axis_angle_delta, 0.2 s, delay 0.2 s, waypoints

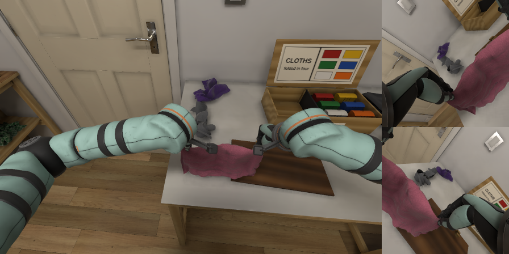R 476 -160 149, -1 0 -100, 100 6 -1, 0, tips 11 34 105, 18 42 105, 5 42 105. L 472 49 150, 0 0 -100, -100 2 0, 0, tips 12 -31 105, 18 -41 105, 7 -42 105. Base. Head 5 38. Camera 159 7 564, 68 7 -73, 9 -100 -1

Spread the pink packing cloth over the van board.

right position: 0.0 -0.1 0.0; gripper: 0.0; thumb: 0.5 2.8 -1.4; index: -0.3 -1.9 -1.0; middle: -0.1 -0.9 -0.6
left position: 0.0 0.0 0.0; thumb: 0.4 -3.1 -1.5; index: -0.2 1.8 -1.0; middle: -0.2 0.9 -0.5
base: 0.0 0.0 0.0
head: 0.2 -0.3
